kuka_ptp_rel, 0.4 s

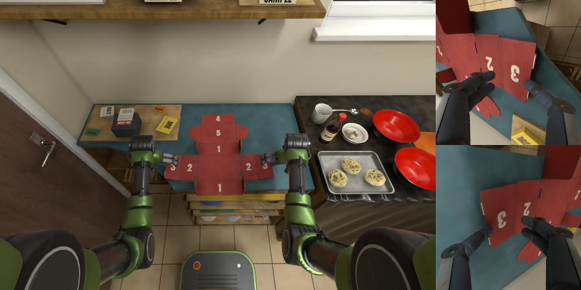R joints 9 8 88 -9 -84 -98, 548 -238 57, 14 49 -86, -9 87 48, 49, tips 0 -36 146, 12 30 147, -12 30 147. L joints 7 6 89 -9 -84 -96, 544 224 56, 16 -49 -86, 8 87 -49, 49, tips 0 36 146, 12 -30 146, -12 -30 146. Torso joints 773. Base. Head 0 57. Camera 104 0 905, 54 0 -84, 0 -100 0

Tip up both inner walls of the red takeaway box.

R: PTP_REL {A1 -3.36, A2 -0.03, A3 4.31, A4 -0.62, A5 -4.80, A6 2.61}
R: GRIP(38.5)
R: SET_thumb({thumb_x 0.0, thumb_y 4.2, thumb_z 0.1})
L: PTP_REL {A1 -3.38, A2 0.13, A3 3.86, A4 -0.62, A5 -4.54, A6 2.65}
L: GRIP(38.9)
L: SET_thumb({thumb_x 0.0, thumb_y -3.2, thumb_z -1.0})
